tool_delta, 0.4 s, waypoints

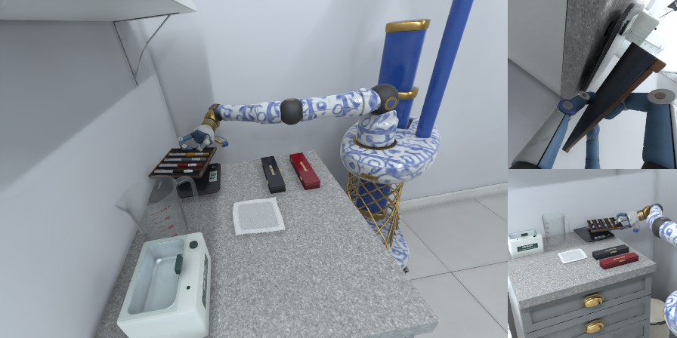R -278 399 745, -33 32 -89, -10 -95 -30, 10, tips 0 0 147, 17 10 108, -17 10 108. Camera 438, -6 54 84, 99 12 0

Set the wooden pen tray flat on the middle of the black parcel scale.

R498498505499500501503t500507497i501500500m500500500
